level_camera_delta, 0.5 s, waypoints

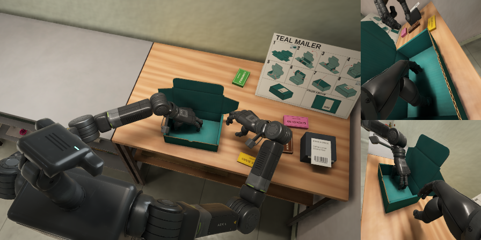R 178 1064 542, -30 95 12, -50 -26 83, 39, tips 14 20 124, 24 74 126, 6 74 125, -10 40 66, -21 39 60. L -11 1173 599, 1 100 1, -100 1 -3, 78, tips 15 -1 124, 24 -93 125, 6 -95 124, -10 -40 66, -21 -39 59. Base. Camera 1969, -3 88 48, 100 4 0

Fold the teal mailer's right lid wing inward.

R520494510483532524500t500500499i500500500m500499500r500500500l500500500 L494514500499500500499t499503500i500500500m501505501r499500500l500500500 B500500500
